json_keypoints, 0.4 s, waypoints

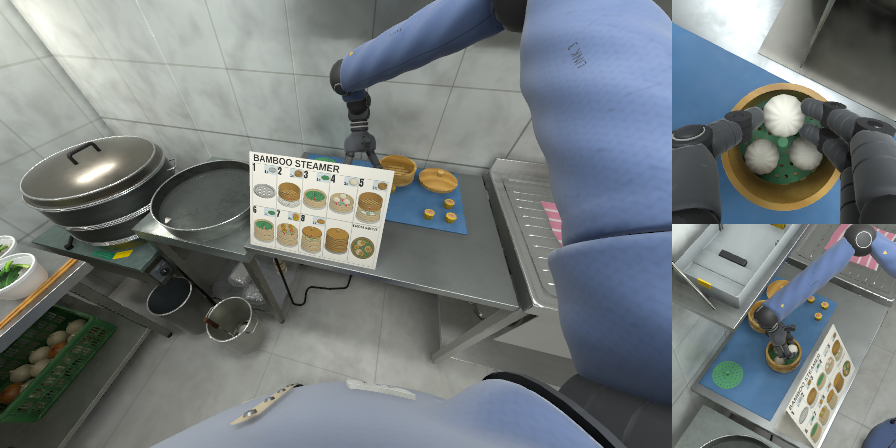R 779 -134 100, -45 -5 -89, -12 99 0, 39, tips 0 -33 176, 15 27 178, -15 29 178. Base. Camera 136 -8 619, 66 -3 -75, -5 -100 0
{"arm": {"points": [833.3, -128.2, 206.8, 782.5, -163.4, 99.7, 775.7, -104.7, 100.0], "thumb": [0.0, -33.4, 176.4], "index": [15.2, 27.3, 177.7], "middle": [-15.2, 29.1, 178.0]}, "base": [0.0, 0.0, 0.000]}

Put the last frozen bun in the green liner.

{"arm": {"points": [833.1, -128.9, 170.1, 781.4, -156.9, 63.1, 776.2, -112.5, 63.4], "thumb": [0.0, -25.4, 174.4], "index": [15.2, 21.3, 175.7], "middle": [-15.2, 21.1, 176.0]}, "base": [0.0, -0.1, 0.000]}
